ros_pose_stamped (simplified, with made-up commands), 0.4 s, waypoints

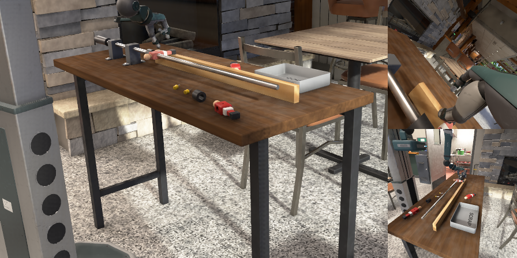R 582 56 102, 38 3 -93, 92 7 38, 29, tips 15 16 124, 15 78 126, 7 43 74. Base. Camera -785 -1286 442, 70 62 -34, 65 -76 -6
pose: {position: {x: 0.5818, y: 0.0559, z: 0.1016}, orientation: {x: 0.666, y: 0.721, z: 0.140, w: 0.131}}
gripper: {position: 0.0291}
thumb: {thumb_x: 0.0151, thumb_y: 0.0163, thumb_z: 0.1244}
index: {index_x: 0.0147, index_y: 0.0778, index_z: 0.1256}
middle: {middle_x: 0.0066, middle_y: 0.0432, middle_z: 0.0738}
base: {forward: 0.0000, left: 0.0000, turn_left: 0.000}

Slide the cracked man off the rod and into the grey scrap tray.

pose: {position: {x: 0.5727, y: 0.0320, z: 0.0808}, orientation: {x: 0.695, y: 0.693, z: 0.148, w: 0.121}}
gripper: {position: 0.0290}
thumb: {thumb_x: 0.0149, thumb_y: 0.0165, thumb_z: 0.1243}
index: {index_x: 0.0159, index_y: 0.0790, index_z: 0.1251}
middle: {middle_x: 0.0066, middle_y: 0.0432, middle_z: 0.0735}
base: {forward: 0.0005, left: 0.0000, turn_left: -0.001}
